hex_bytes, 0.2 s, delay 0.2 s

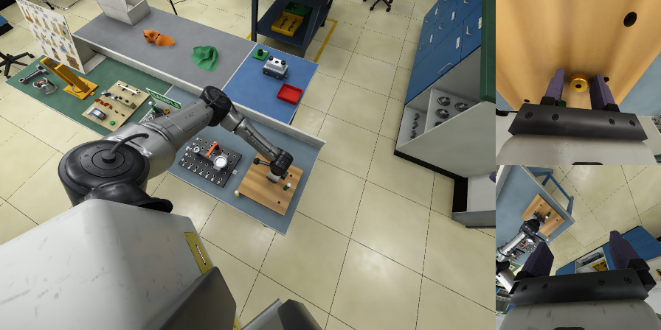R 411 229 35, 0 100 0, 54 0 -84, 94. L 131 777 244, 0 100 0, 55 0 84, 45. Base. Head 57 69. Camera 794, 0 93 36, 100 0 0

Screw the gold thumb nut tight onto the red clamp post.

800800800800800800000805807808800800800F29800800800800800
